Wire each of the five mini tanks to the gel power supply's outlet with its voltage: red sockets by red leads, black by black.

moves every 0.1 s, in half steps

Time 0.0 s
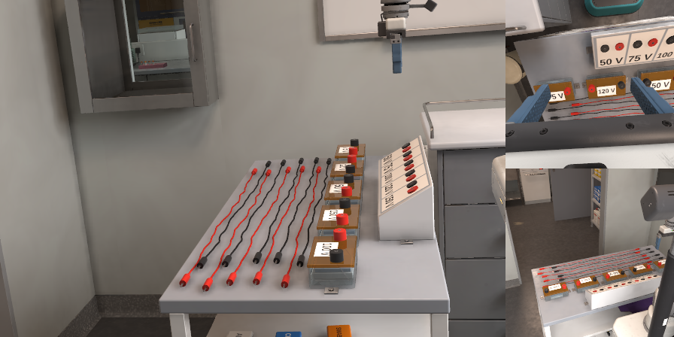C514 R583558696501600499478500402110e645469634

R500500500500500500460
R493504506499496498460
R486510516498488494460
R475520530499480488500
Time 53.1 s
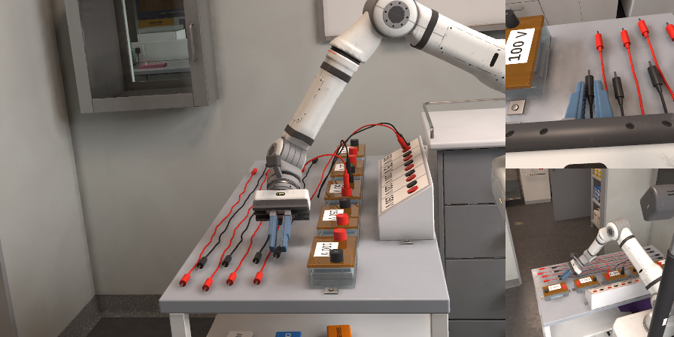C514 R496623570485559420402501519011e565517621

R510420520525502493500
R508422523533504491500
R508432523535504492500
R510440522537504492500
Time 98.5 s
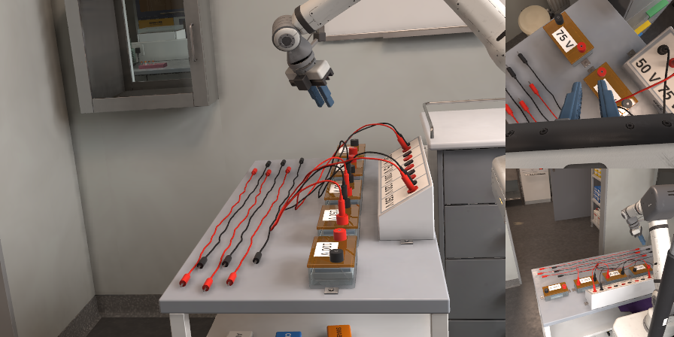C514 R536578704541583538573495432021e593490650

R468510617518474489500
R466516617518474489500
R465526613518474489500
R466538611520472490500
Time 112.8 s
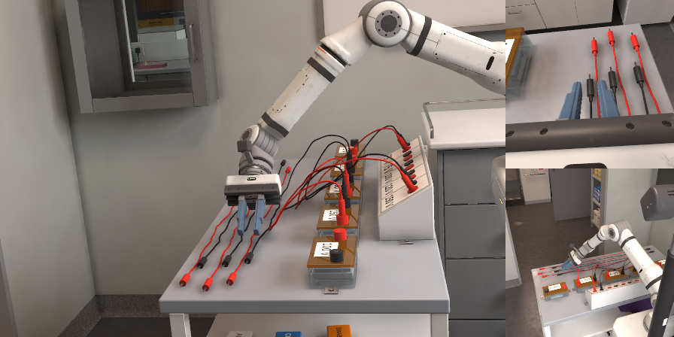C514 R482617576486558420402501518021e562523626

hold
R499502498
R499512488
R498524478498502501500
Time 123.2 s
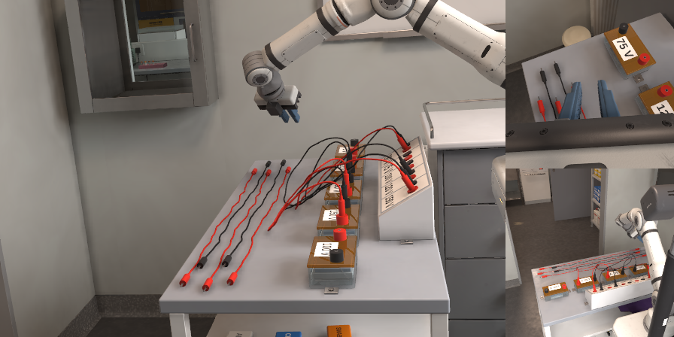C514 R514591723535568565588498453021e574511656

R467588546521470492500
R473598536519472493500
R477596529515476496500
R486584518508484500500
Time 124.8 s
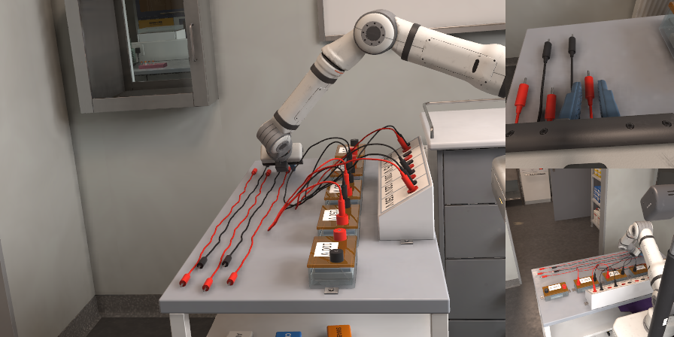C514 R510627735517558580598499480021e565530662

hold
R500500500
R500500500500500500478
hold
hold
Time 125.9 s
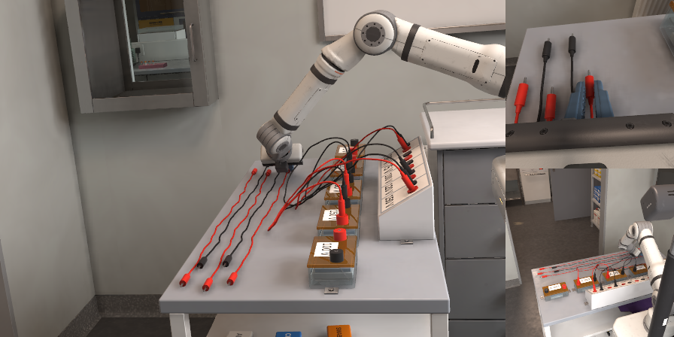C514 R510627735517558580598499480011e565530663

R500452492496498501500
R500426485485496504500
R504416482474494505500
R504416482467494507500
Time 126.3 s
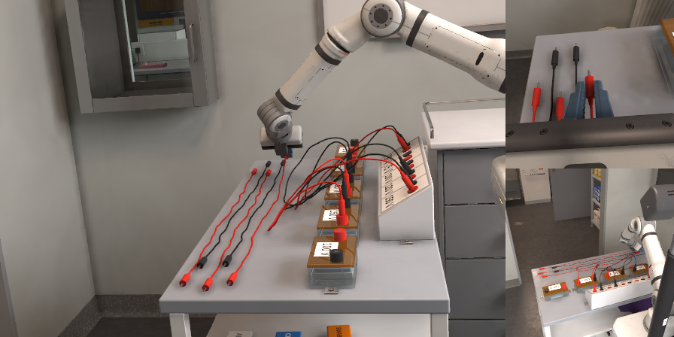C514 R510614733513565575599499483011e571518661

R503426481464492506500
R505436482464492506500
R510442483464492506500
R517448487462492504500
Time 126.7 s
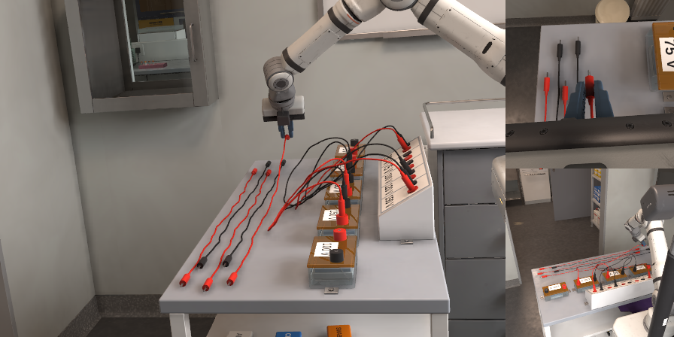C514 R512600729507583556599499489011e581505661

R524452489462492504500
R531460492464492504500
R537466492463492502500
R544470494463492502500
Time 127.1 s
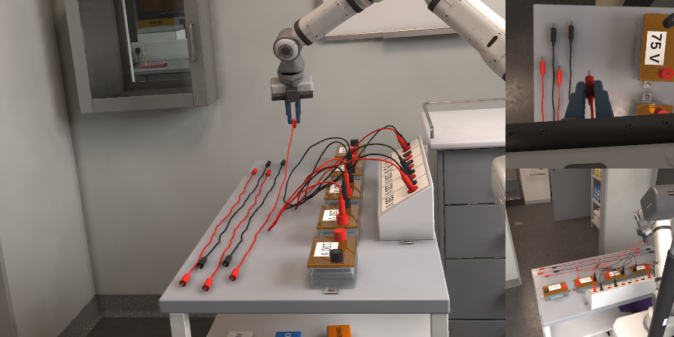C514 R518591727502595532600499495011e590498664

R549474497463492502500
R555478497463492502500
R558482499463490500500
R563486502463490500500
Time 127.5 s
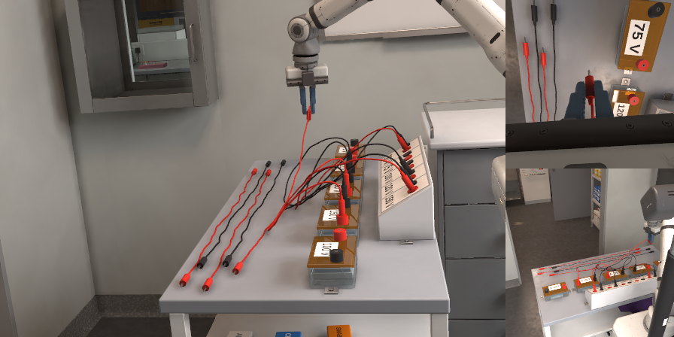C514 R528587726500600506600500501011e597495669

R565488503463492500500
R565490503462492498500
R563494503464492497500
R561500502464492497500
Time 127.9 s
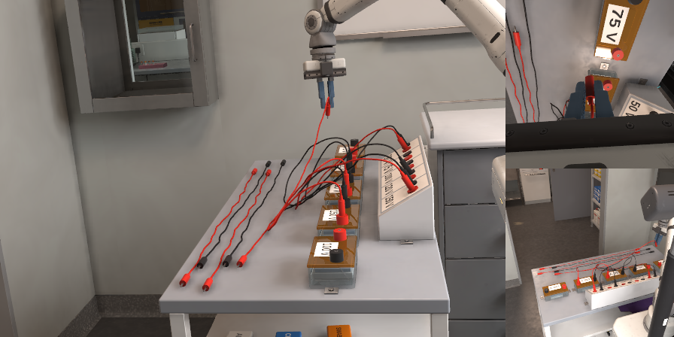C514 R542584727502598480600500507011e603496677

R558504501464492497500
R552514500464492495500
R544530501464492495500
R533554499464492495500
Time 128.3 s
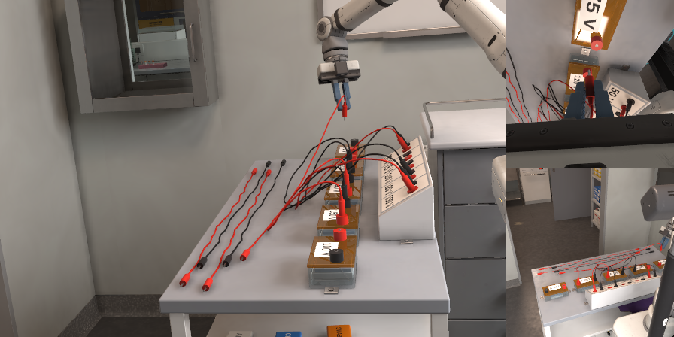C514 R553587727506589455599500513011e604502686

R524572498468492496500
R512572497481494497500
R506560498491498498500
R501532498
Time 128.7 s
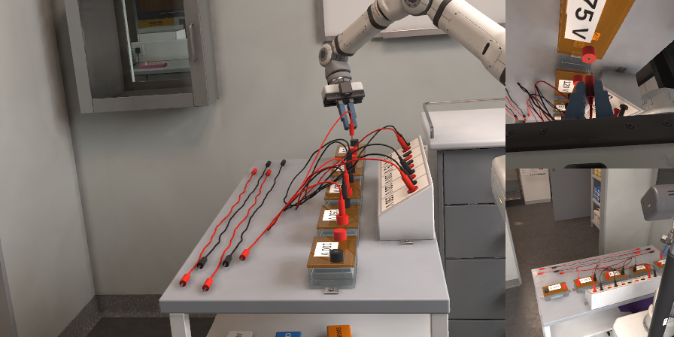C514 R556601727510581442599500517011e601513694

R502512499
hold
hold
R500506500
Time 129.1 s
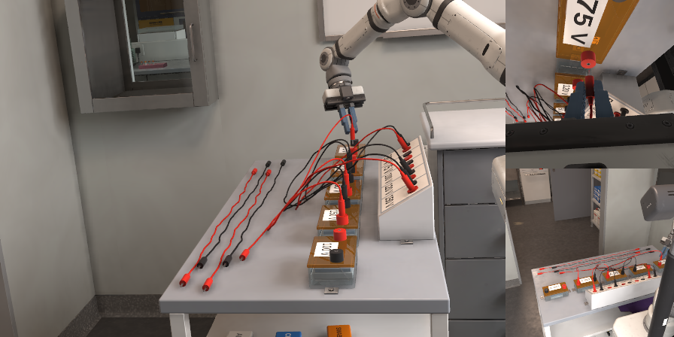C514 R556603727510581442599500516011e600513695

R498514501
R500518500
R500518500
R500518500
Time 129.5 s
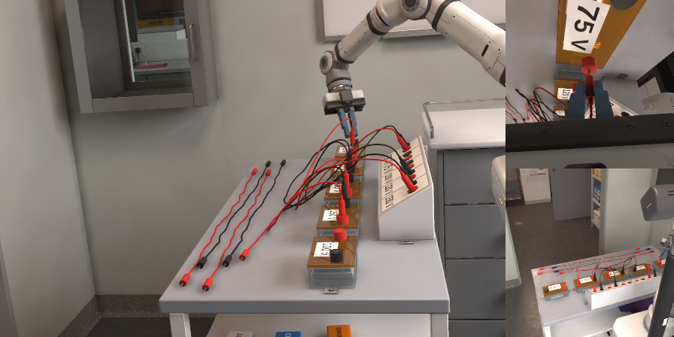C514 R556606727510581442599500516011e600515695

R500518500
R500518500
R500518500
R500522500
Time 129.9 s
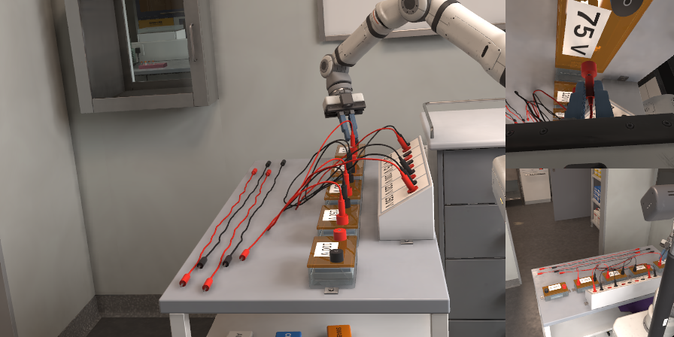C514 R556608727510580441599500516011e599516696

R500526500
R500524500
hold
hold
R500512500
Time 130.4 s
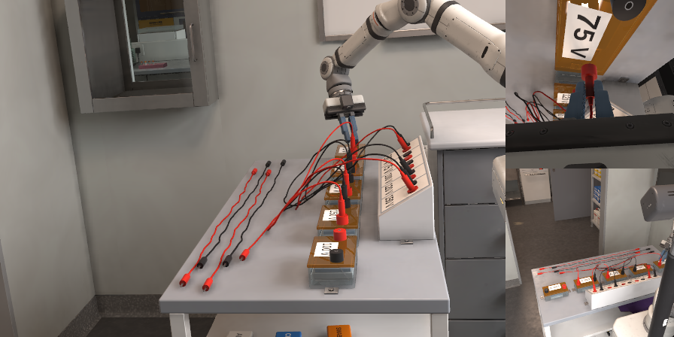C514 R556609727510580441599500516011e599517697

R500506500502500499510
R500504500
hold
hold
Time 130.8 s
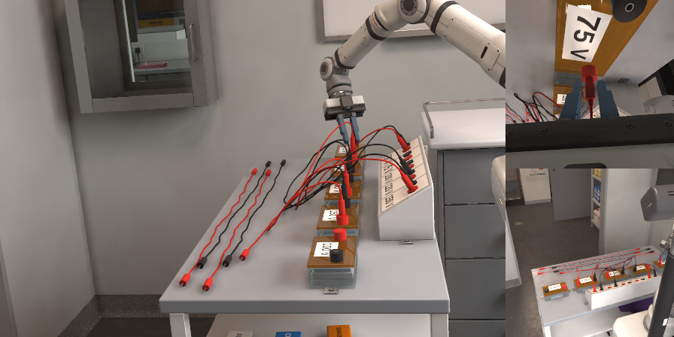C514 R556610727510580441599500516021e599517696

hold
hold
hold
R497478511502500499500
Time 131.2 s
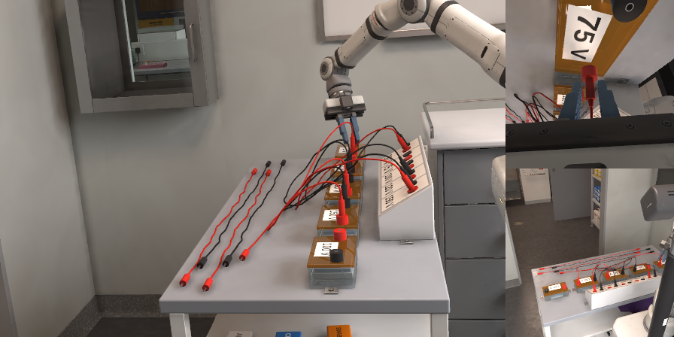C514 R556609727510580441599500516021e599517696

R495452518502504501500
R487428514506514500500
R482416501513526501500
R478418487515532500500
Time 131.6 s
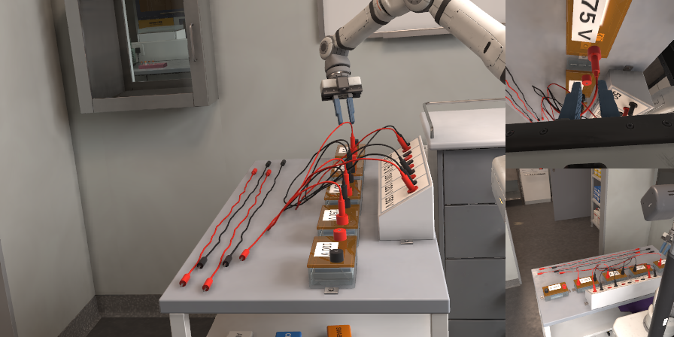C514 R553594729502584446600499504021e602510693

R479428477516534500500
R478442473516536498500
R477448469516536498500
R476456465516536498500
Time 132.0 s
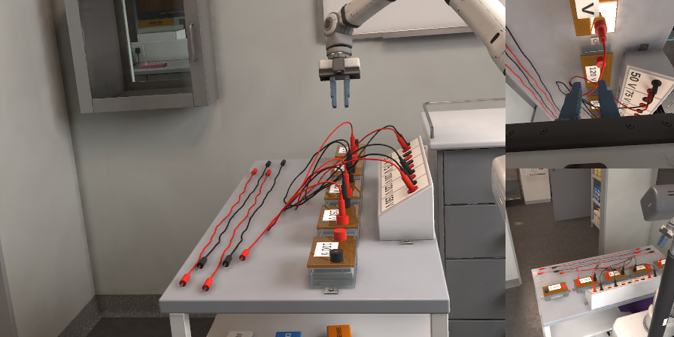C514 R549584724492589456598499481021e607497682

R475464461515536496500
R474472457515536494500
R473476455515534494500
R473482454513534494500
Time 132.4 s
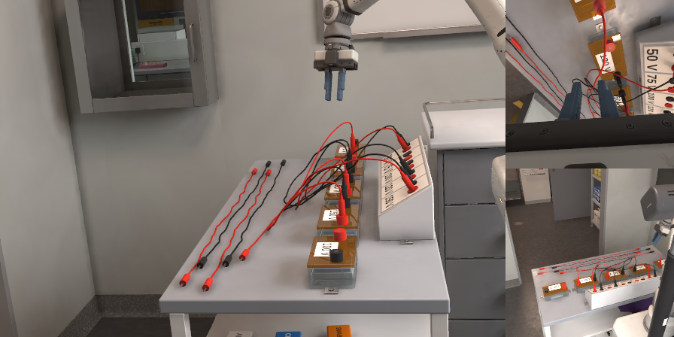C514 R543577714486595471589499454021e611487670

R474488449512536492500
R472494450514536490500
R471496446514534490500
R470500444511534489500
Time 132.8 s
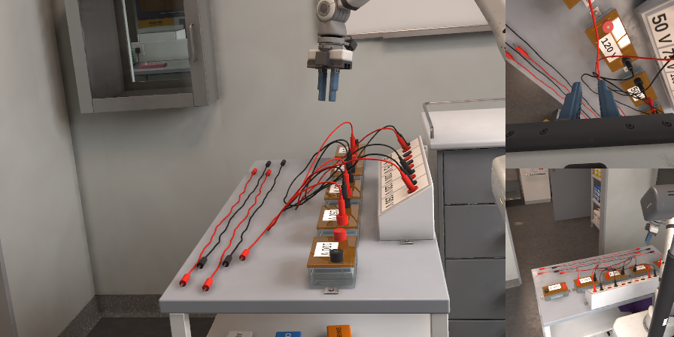C514 R537576703486598484574500433021e612482660

R472502443509536489500
R472502443509536489500
R472502441509536487500
R472504441508536485500
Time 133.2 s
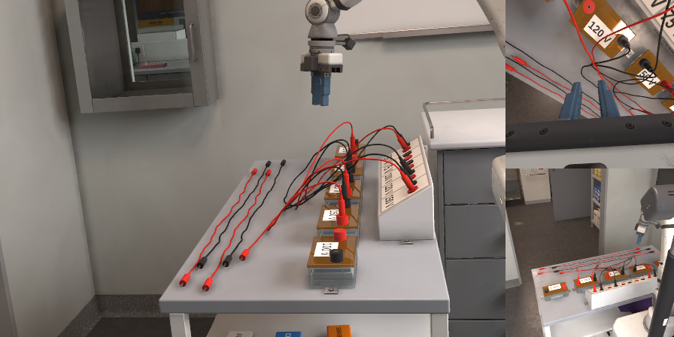C514 R531576691493600494554499416021e610481652

R472504441508536485500
R472504441506536486500
R473502439506536486500
R473504439504536484500
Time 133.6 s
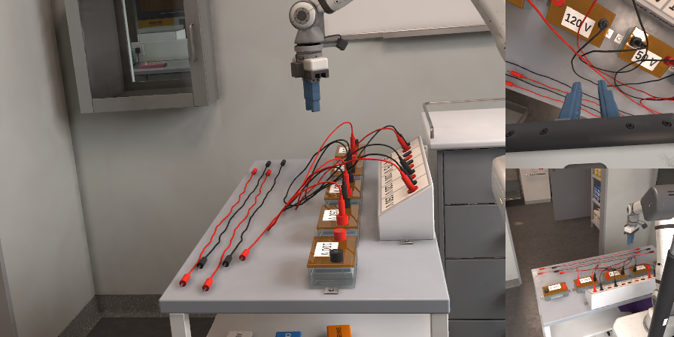C514 R526577678503600501531500405021e605482647

R473504439502536485500
R473504439502536485500
R473502439502536485500
R472502437500534484500
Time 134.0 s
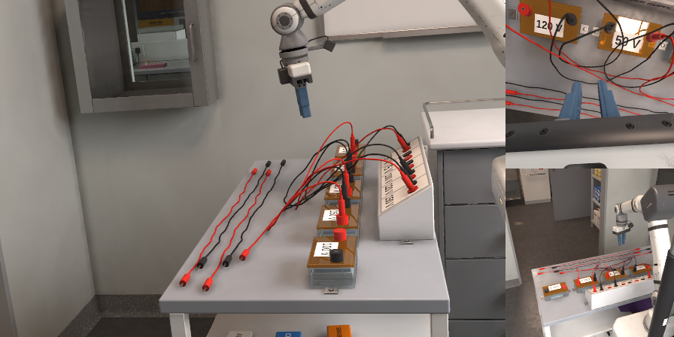C514 R520578665514599501506500400021e597486643

R472502437500534484500
R474502437498536484500
R474502435498536484500
R472502435496536485500
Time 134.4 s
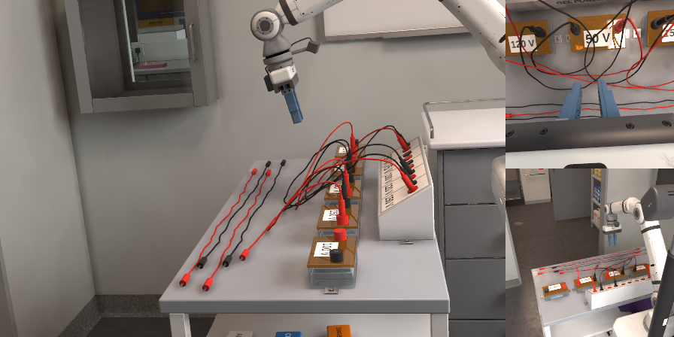C514 R515578654524597496483500401021e588492640

R472504435496536485500
R472504435494536485500
R472502435492534486500
R471502433492534486500
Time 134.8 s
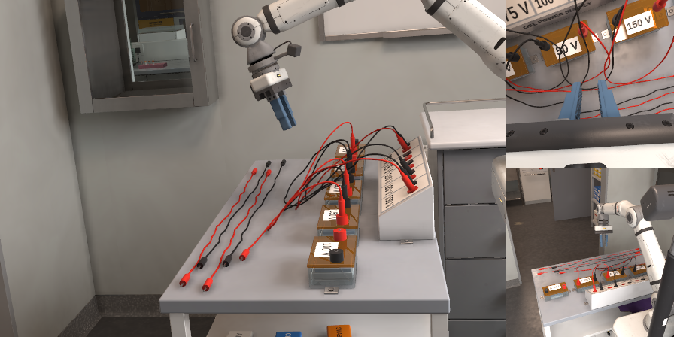C514 R509579638533593484456501410021e580499637

R471502433492536486500
R469502434491536488500
R469500434489536489500
R469502432489536489500
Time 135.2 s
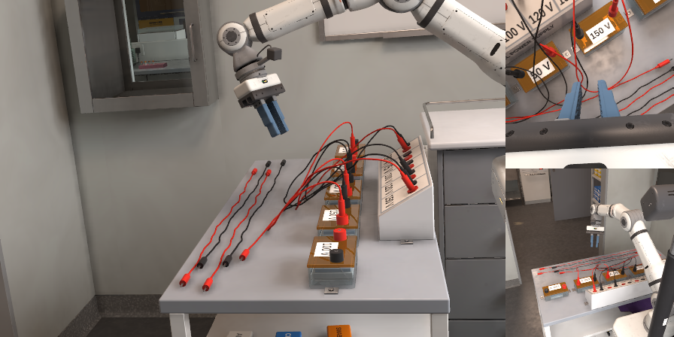C514 R502579624536588470434501424021e573506635

R469504434489536489500
R470508436487536489500
R471510438487536491500
R469512440485534492500
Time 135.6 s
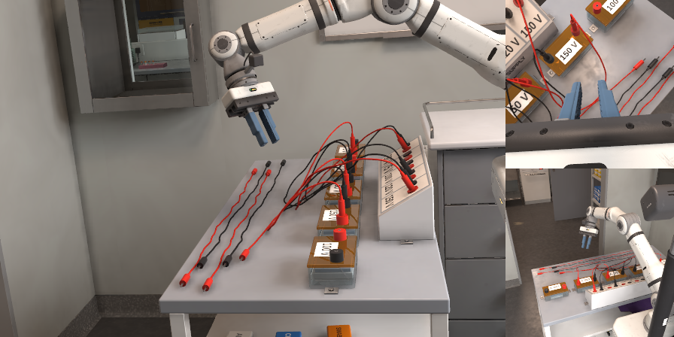C514 R496581611533582454417501444021e568512633

R472518441485534492500
R470524444486536494500
R473526445484536494500
R474532449484536496500
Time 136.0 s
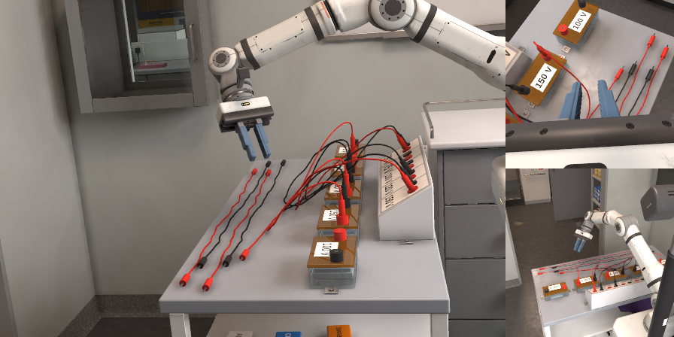C514 R490586599523575438406501466021e566515632

R473538454484536496500
R474544457485536498500
R476548459483536498500
R477554461484536500500
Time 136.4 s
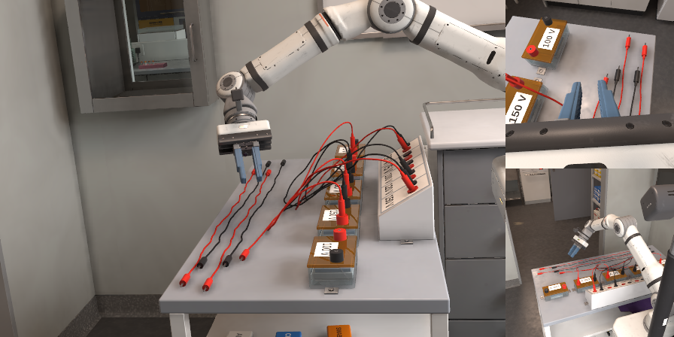C514 R485596590507567426400501491021e566516631

R475560463484536500500
R476572465484534500500
R479580468486532502500
R484574478490524503500
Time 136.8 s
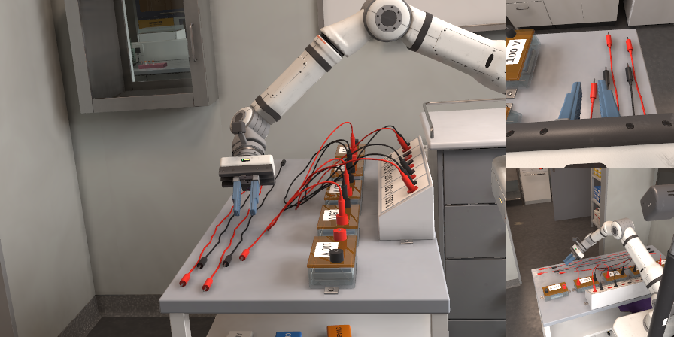C514 R481611582489559420401501515021e563520629

R492560488
R497534497498504501500
R500512500
R502500499
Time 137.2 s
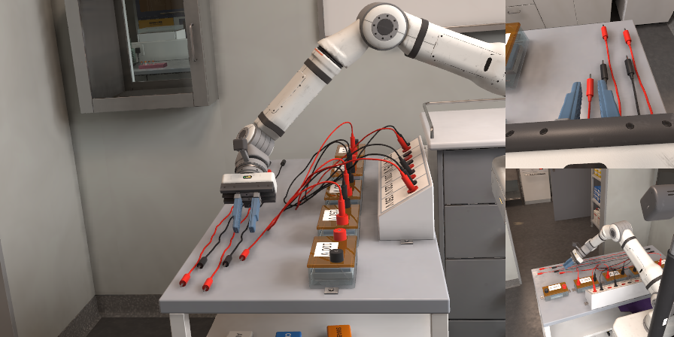C514 R480617582486557419402501518021e561525629

hold
R499502498
R499512488500504500500
R498524476500510500500
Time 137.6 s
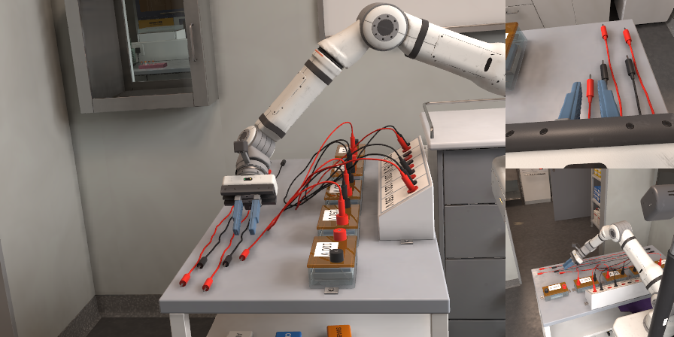C514 R480618581485557419402501519021e561525628

R497534474500510500500
R497538482502508499500
R500534492
R501524496
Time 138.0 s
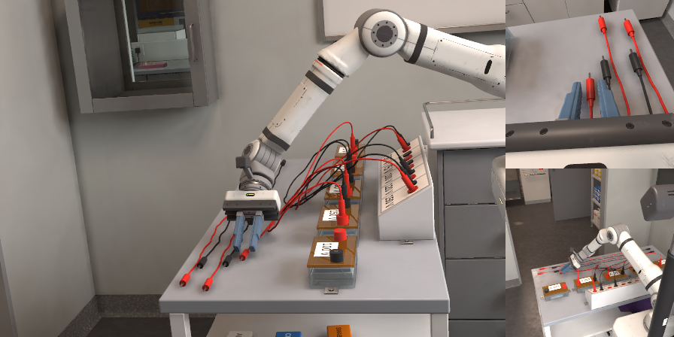C514 R480626576481558421403501525021e559528625

hold
hold
hold
R500500500500500500478
hold
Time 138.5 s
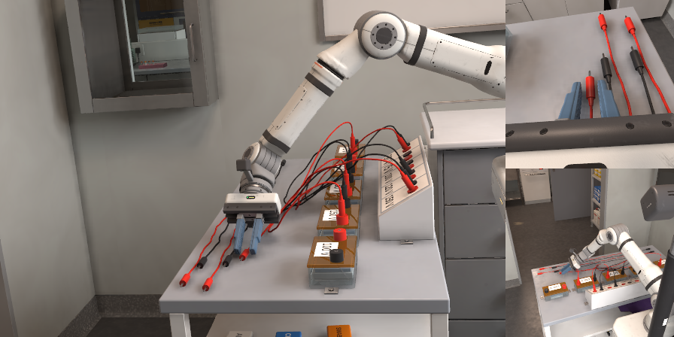C514 R479627576480558421403501525021e559529625

hold
hold
hold
hold
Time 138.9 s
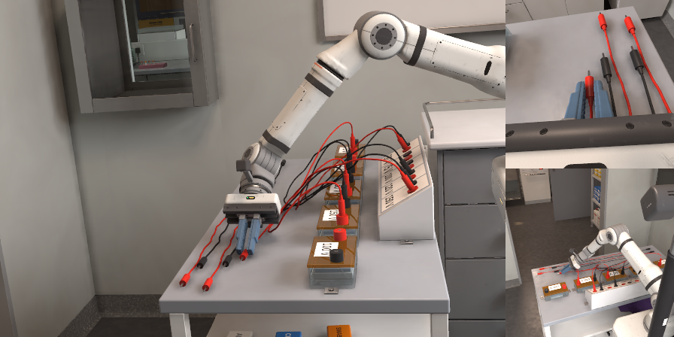C514 R479627576480558421403501525011e559529625

hold
hold
R503476503
R506450509502498501500
R513424517506490500500
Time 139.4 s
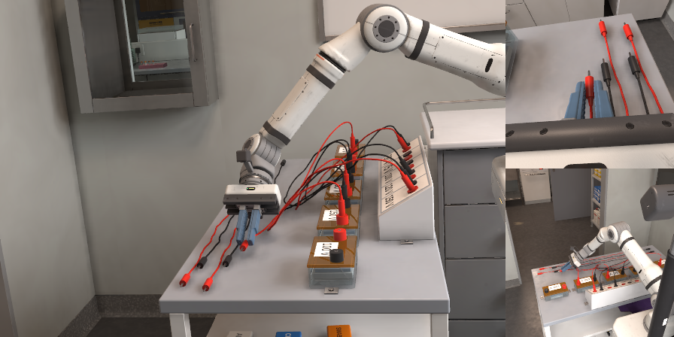C514 R480621578481559421403500524011e561525626

R521412523510484497500
R527404530514478496500
R533404537518472497500
R537412544520470499500
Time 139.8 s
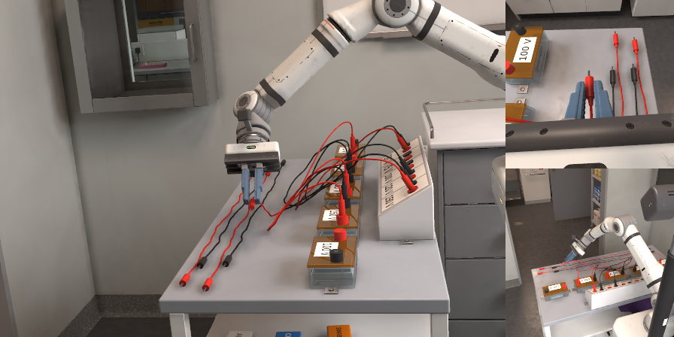C514 R486601584495567426400500507011e567514628

R541422551520468499500
R547432560518468499500
R551442567519468501500
R556454576521468501500
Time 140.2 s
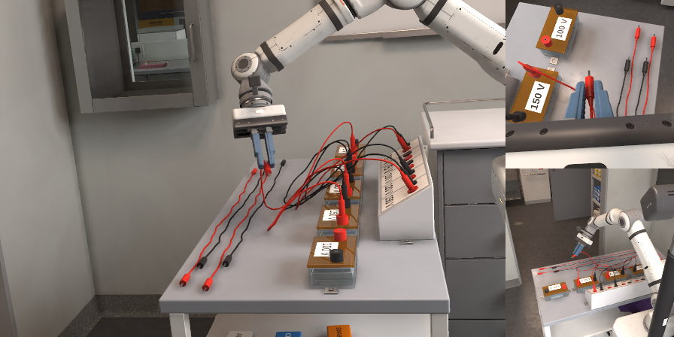C514 R495588598510577437401500485011e574505631

R559462581521468502500
R561468587520468505500
R562472591520468505500
R563476593520468505500
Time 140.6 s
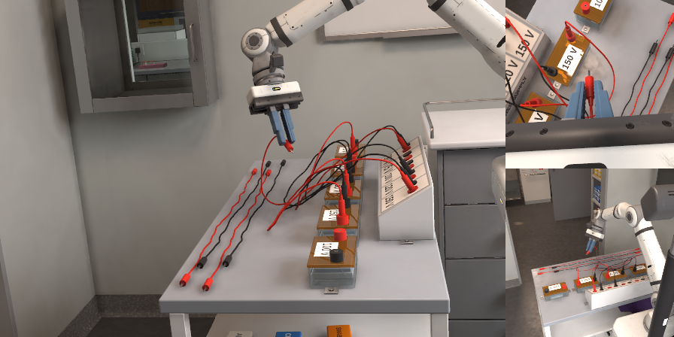C514 R508581616519585452407500463011e582497635

R562478591519468507500
R565478586519466509500
R570480582519466509500
R574482573517468510500
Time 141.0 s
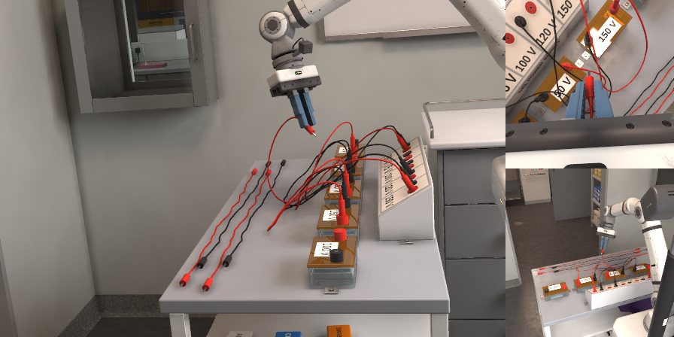C514 R521577634522592468418500443011e592489638

R580484565516468512500
R586484555516468512500
R589484546516468512500
R593488537514468515500
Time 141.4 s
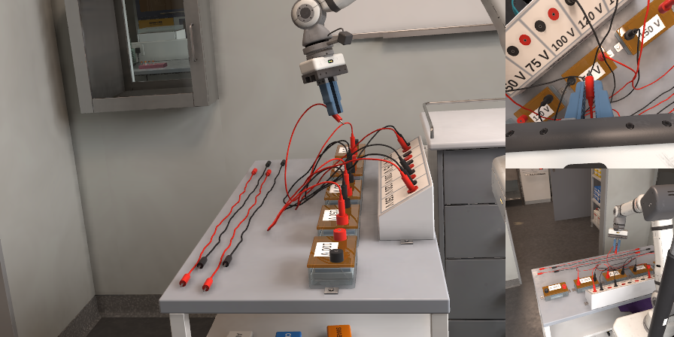C514 R539573645519597483433500426011e608479637

R600490531514468515500
R602492524512468515500
R601494520512468515500
R594502518511470516500
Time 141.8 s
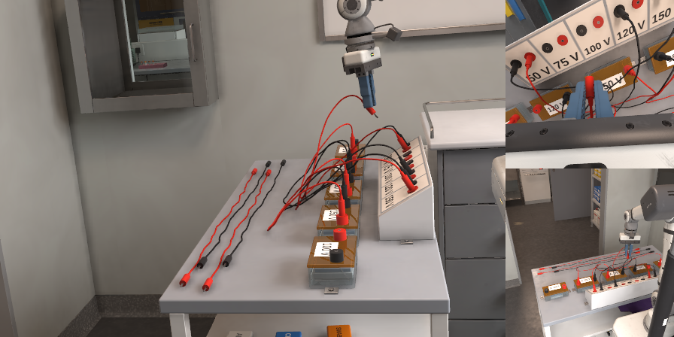C514 R560572650509599494452500412011e631471633

R589510515509470518500
R575526515509468518500
R559546513509470518500
R536572509506472515500
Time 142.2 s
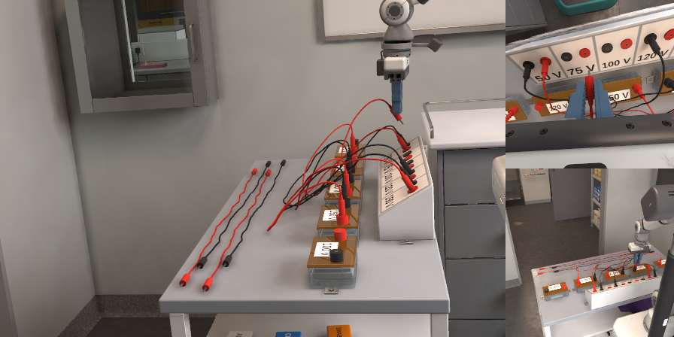C514 R574579653496600501472499404011e649469629

R514588506504478514500
R499582504503486510500
R495562504502494506500
R496532501501498502500
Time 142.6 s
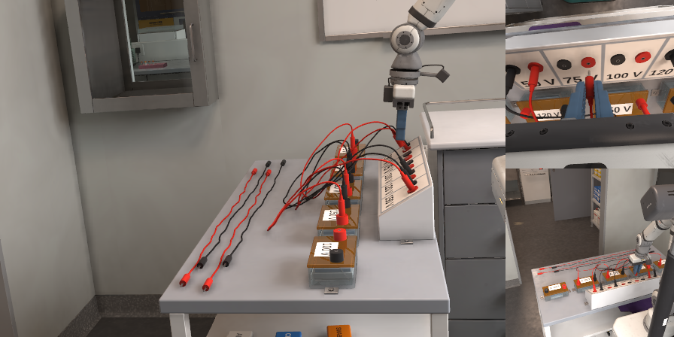C514 R575595654491600501481499402011e642469631

hold
R500500500
hold
hold
R504506499
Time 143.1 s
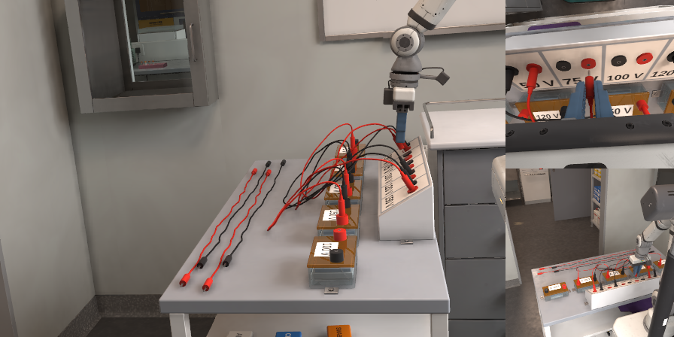C514 R574595654490600501481499402011e641469632

R508512498
R510516497
R508516498
R508516498
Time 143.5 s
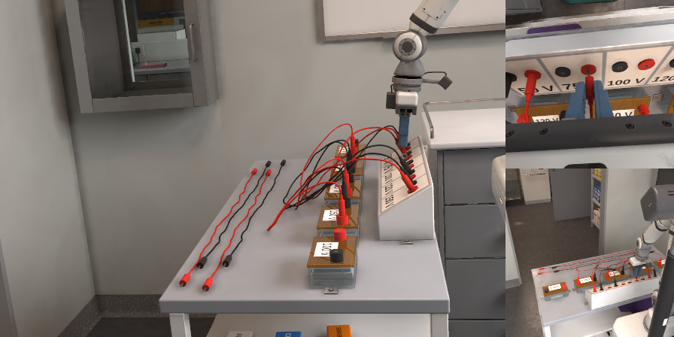C514 R576598654490600501481499402011e640470632

R510516497
R510514497
R510514497
R512518497
